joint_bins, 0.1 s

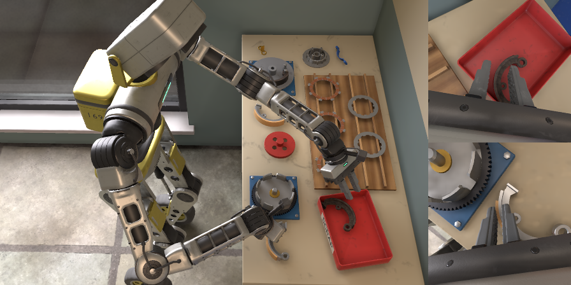R joints 31 40 -42 101 -120 72 -23, 459 -147 34, 22 41 -89, 88 -47 0, 9. L joints 59 0 -46 51 -144 58 3, 667 -15 107, 54 -33 -77, -53 -85 -1, 27. Torso joints 455. Base. Camera 483 -820 1435, -16 54 -82, 97 25 -2

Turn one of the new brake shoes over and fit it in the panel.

128 128 128 128 128 128 128 1 128 128 128 128 128 128 128 62 128 128 128 128
